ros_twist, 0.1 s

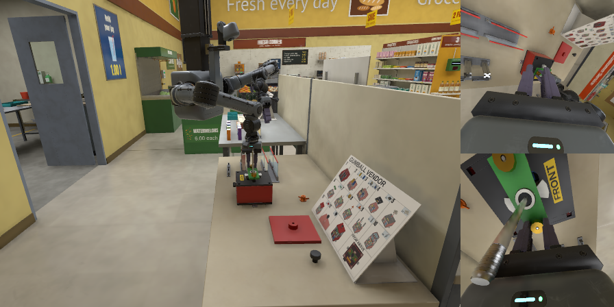R 408 -184 154, 0 1 -100, -96 -27 0, 25. L 407 52 342, 37 -43 -82, 53 -63 57, 20. Base. Camera 885 -1326 631, -44 84 -32, 89 46 -3

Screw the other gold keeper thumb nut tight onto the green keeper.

right_twist: {linear: {x: 0.000, y: 0.000, z: 0.000}, angular: {x: 0.00, y: 0.00, z: 0.00}}
right_gripper: {position: 0.000}
left_twist: {linear: {x: 0.000, y: 0.000, z: 0.000}, angular: {x: 0.00, y: 0.00, z: 0.00}}
left_gripper: {position: 0.020}
cmd_vel: {linear: {x: 0.000, y: 0.000}, angular: {z: 0.00}}
